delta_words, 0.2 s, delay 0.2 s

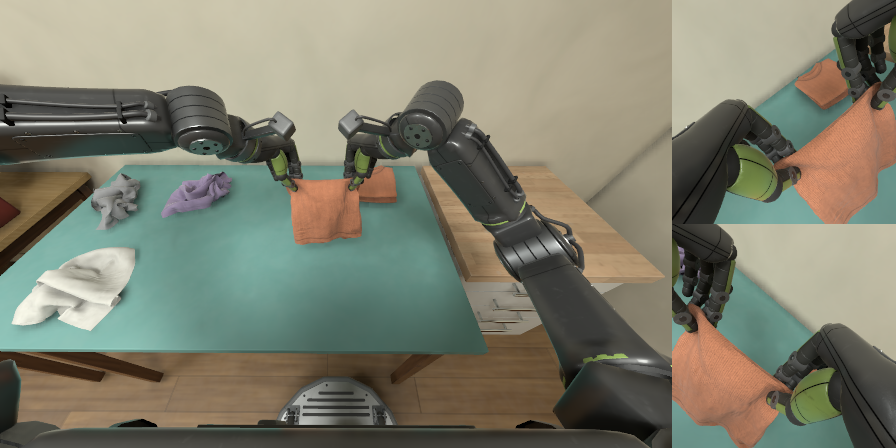R 32 301 399, -22 97 3, -32 -10 94, 3, tips 16 33 125, 20 52 126, 3 51 126, -12 47 122, -27 49 109. L -89 302 395, 23 97 5, -23 10 -97, 2, tips 16 -34 124, 22 -52 126, 4 -51 126, -13 -47 122, -28 -49 109. Base. Head 0 48. Camera 1370, 0 74 67, 100 0 0

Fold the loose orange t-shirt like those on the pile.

R right 8 down 11 near 47 tipnear 9 cw 2 tipright 3 close 3t501521493i499487495m501494497r500500500l500500500 L right 8 down 11 near 44 tipnear 9 cw 2 tipleft 3 close 2t501482494i498511496m500505497r500500500l500499500 B500500500 E501500
